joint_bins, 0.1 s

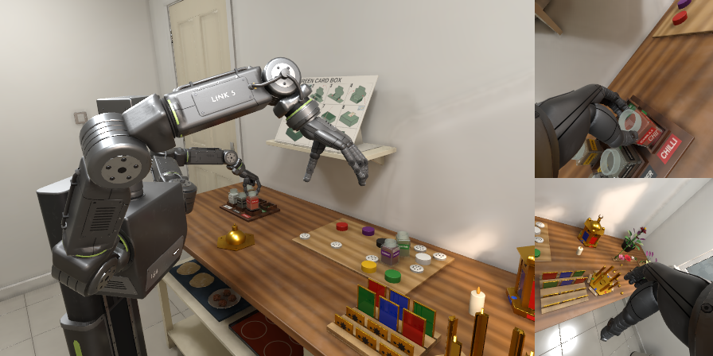R joints 151 15 -130 66 126 -73 36, 568 -107 1299, 0 0 -100, 100 0 0, 81, tips 13 -10 103, 18 89 104, 3 90 105, -11 90 102, -24 88 86. L joints 71 135 -86 93 109 -44 -11, 165 709 974, 0 0 -100, -82 -57 0, 30, tips 12 -15 104, 20 -59 105, 5 -57 105, -9 -36 47, -18 -35 43. Torso joints 672. Base. Camera 597 -741 1491, -23 93 -29, 97 22 -5

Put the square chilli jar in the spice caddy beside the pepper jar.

128 128 128 128 128 128 128 255 128 128 128 128 128 128 128 128 128 128 128 128 128 128 128 126 128 128 129 126 130 134 47 128 128 128 128 128 128 128 128 128 128 128 128 128 128 128 128 128 128 128
